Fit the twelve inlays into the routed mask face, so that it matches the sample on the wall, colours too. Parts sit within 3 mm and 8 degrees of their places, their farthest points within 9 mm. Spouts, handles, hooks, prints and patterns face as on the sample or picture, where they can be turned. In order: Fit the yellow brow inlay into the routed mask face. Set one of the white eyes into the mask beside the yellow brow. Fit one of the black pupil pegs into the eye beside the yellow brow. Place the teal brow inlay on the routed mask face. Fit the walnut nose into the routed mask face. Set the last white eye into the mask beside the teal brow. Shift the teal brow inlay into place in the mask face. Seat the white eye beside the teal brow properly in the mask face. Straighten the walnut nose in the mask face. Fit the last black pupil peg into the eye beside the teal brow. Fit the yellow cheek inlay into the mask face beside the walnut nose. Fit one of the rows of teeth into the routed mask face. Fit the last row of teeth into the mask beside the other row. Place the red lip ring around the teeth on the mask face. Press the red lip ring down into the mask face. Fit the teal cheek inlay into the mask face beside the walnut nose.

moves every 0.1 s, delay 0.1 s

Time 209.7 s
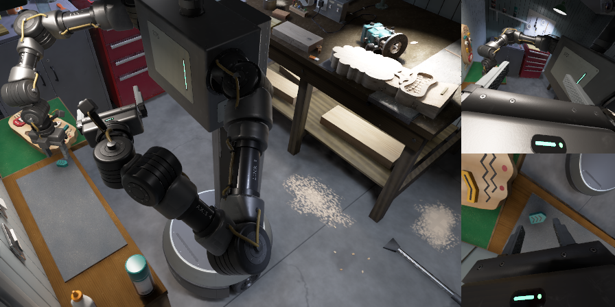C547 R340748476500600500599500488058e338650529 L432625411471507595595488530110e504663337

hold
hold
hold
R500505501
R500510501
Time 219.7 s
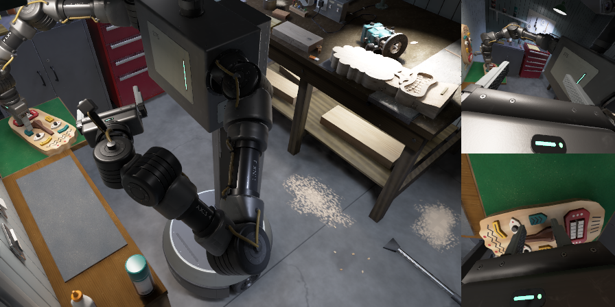C547 R295744514500600499417500555050e337641544 L432625411471507595595488530110e504663337

R515460500492500505540
R518464500491500506540
R519469501490500506540
R518474500490500506536
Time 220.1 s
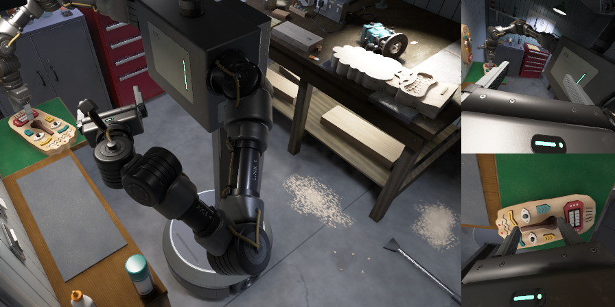C547 R301729514492599489417500555081e341631561 L432625411471507595595488530110e504663337

R517478499491500506500
R517482499491500505500
R514487499492500504500
R511492500494500503500
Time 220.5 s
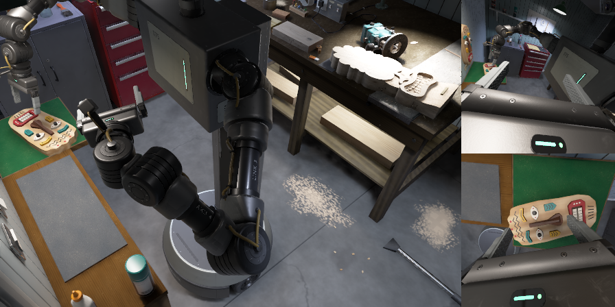C547 R308720514484596476417500555110e348630577 L432625411471507595595488530110e504663337

R507496500497500502500
R504498500498500501500
hold
R501500500
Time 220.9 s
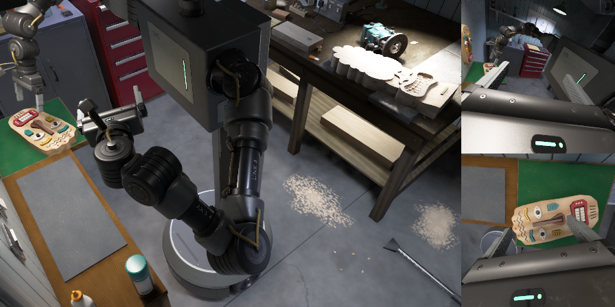C547 R311718514481594472417500555110e352630583 L432625411471507595595488530110e504663337

hold
hold
hold
hold
